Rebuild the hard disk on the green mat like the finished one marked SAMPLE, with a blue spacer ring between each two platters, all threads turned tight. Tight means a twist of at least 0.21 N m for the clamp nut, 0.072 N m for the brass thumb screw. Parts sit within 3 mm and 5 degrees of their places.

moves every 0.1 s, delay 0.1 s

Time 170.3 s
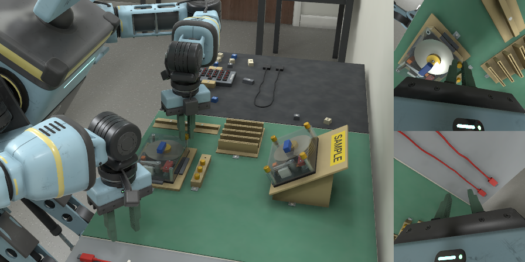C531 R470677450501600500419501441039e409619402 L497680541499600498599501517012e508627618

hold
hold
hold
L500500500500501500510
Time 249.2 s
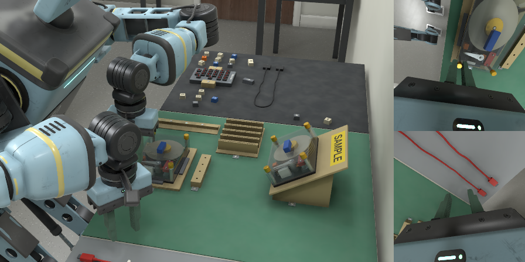C531 R470677450501600500419501441039e409619402 L467679514499600498596501472012e505621582

hold
hold
L500500500500500500500
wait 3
L499501499500476500510
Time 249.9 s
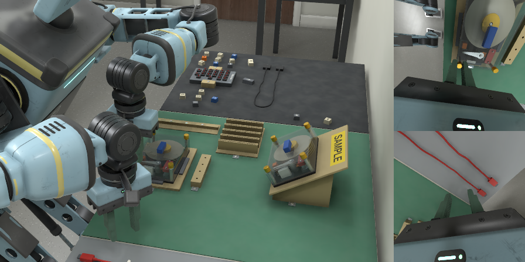C531 R470677450501600500419501441039e409619402 L467679514499600498595501470012e505621582

L499501499500451500507
L499501500500442500500
L500500500500442500500
L500500500499442500500e499494500
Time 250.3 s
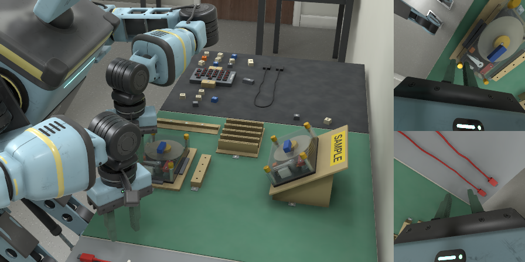C531 R470677450501600500419501441039e409619402 L466680514498600499593502538019e505620582

L500500500499442500500
L500500501500442500500
L500501500500442500500e499492499
L500500500500442500500
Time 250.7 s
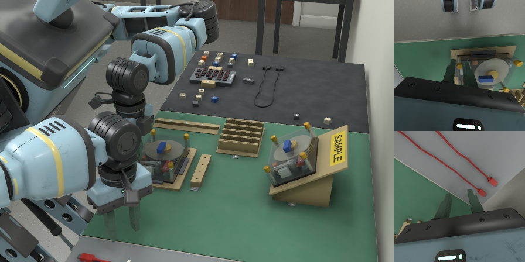C531 R470677450501600500419501441039e409619402 L466680514498600498530502595019e505617582

L500499500500442500500
L500500500500442500500
L500500500500442500500
L500500500500442500500e499492501
